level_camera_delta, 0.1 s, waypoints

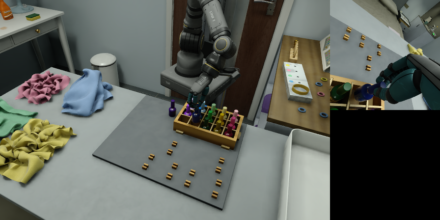R 122 518 657, 0 100 0, -82 0 -57, 8, tips 13 29 105, 20 49 105, 6 50 106. Base. Camera 1439, 1 64 77, 100 -1 0

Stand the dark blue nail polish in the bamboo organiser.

R500541498500500500492t501511496i499495498m500494497 B501500499
